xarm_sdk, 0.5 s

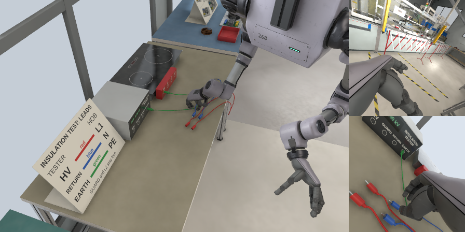R 30 -399 67, -19 -6 -98, 29 -96 0, 22, tips 15 29 124, 22 65 125, 5 65 125, -11 40 66, -27 37 59. L 361 309 331, 83 9 -55, 17 -98 9, 96, tips 15 12 123, 26 -105 124, 5 -106 125, -16 -106 122, -40 -102 103. Base. Camera 971 389 1158, -51 -52 -69, -71 71 0
right.set_servo_cartesian([30.3, -399.3, 66.5, 179.7, 11.5, 16.5])
right.set_gripper_position(191)
right.move_thumb(15.0, 28.6, 124.2)
right.move_index(22.1, 65.4, 125.3)
right.move_middle(5.0, 65.1, 125.1)
right.move_ring(-11.3, 40.1, 66.0)
right.move_little(-27.0, 37.4, 59.2)
left.set_servo_cartesian([361.2, 309.0, 330.5, 171.1, -56.3, 17.1])
left.set_gripper_position(850)
left.move_thumb(15.0, 12.0, 123.1)
left.move_index(25.9, -105.4, 124.4)
left.move_middle(5.0, -106.2, 125.3)
left.move_ring(-16.1, -106.4, 121.7)
left.move_little(-39.7, -102.0, 103.2)
base.move(0.0, 0.0, 0.0)

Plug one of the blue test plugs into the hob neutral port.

right.set_servo_cartesian([13.2, -407.6, 22.6, 183.9, -2.2, 17.5])
right.set_gripper_position(192)
right.move_thumb(15.0, 28.7, 124.2)
right.move_index(22.1, 66.0, 125.3)
right.move_middle(5.0, 65.4, 124.9)
right.move_ring(-11.5, 40.3, 65.6)
right.move_little(-27.4, 37.2, 58.5)
left.set_servo_cartesian([361.4, 308.9, 330.4, 171.1, -56.3, 17.1])
base.move(-0.1, -0.1, 0.0)
